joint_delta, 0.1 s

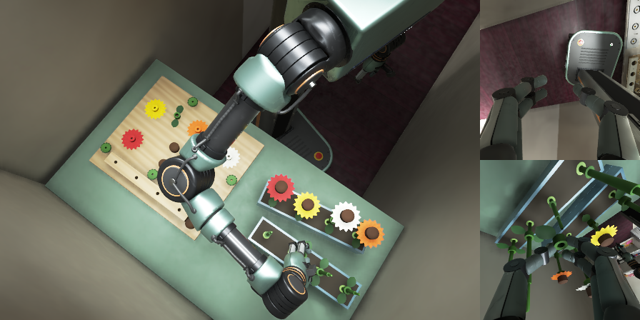R joints -5 56 99 84 -88 -150, 392 -377 212, -3 47 -88, -92 34 21, 10, tips 0 -14 145, 12 17 147, -12 10 145. L joints -59 3 114 0 -55 93, 55 254 -12, 0 3 -100, 1 -100 -3, 39, tips 0 29 145, 12 -28 147, -12 -28 147. Torso joints 907. Base. Camera 274 -512 1168, -20 16 -97, 61 80 1

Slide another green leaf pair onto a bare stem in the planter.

R498501501501502500490t500506498i500488495m500500500 L500500500500500500501t500501501i500500500m500500500 B500500500
